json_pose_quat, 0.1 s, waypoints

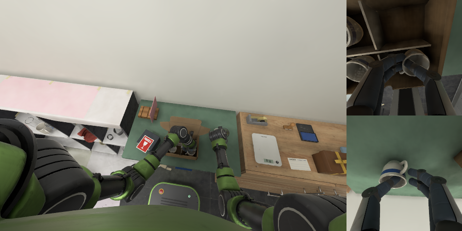R 553 -221 48, 40 14 -91, -34 94 0, 15, tips 0 -17 145, 12 16 146, -12 16 146. L 402 -44 53, 0 -2 -100, -22 -97 2, 0, tips 0 7 144, 12 -6 146, -12 -6 146. Base. Camera 100 10 984, 51 8 -86, 15 -99 0
{"right": {"position": [0.553, -0.221, 0.048], "rotation": [0.213, -0.171, 0.961, 0.037], "gripper": 0.015, "thumb": [0.000, -0.017, 0.145], "index": [0.012, 0.016, 0.146], "middle": [-0.012, 0.016, 0.146]}, "left": {"position": [0.402, -0.044, 0.053], "rotation": [0.010, 0.994, -0.112, 0.000], "gripper": 0.000, "thumb": [0.000, 0.007, 0.144], "index": [0.012, -0.006, 0.146], "middle": [-0.012, -0.006, 0.146]}, "base": [0.000, 0.000, 0.000]}

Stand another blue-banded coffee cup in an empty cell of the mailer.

{"right": {"gripper": 0.007, "thumb": [0.000, -0.013, 0.145], "index": [0.012, 0.012, 0.146], "middle": [-0.012, 0.012, 0.146]}, "left": {"position": [0.402, -0.044, 0.054], "thumb": [0.000, 0.008, 0.144], "index": [0.012, -0.007, 0.146], "middle": [-0.012, -0.008, 0.146]}}
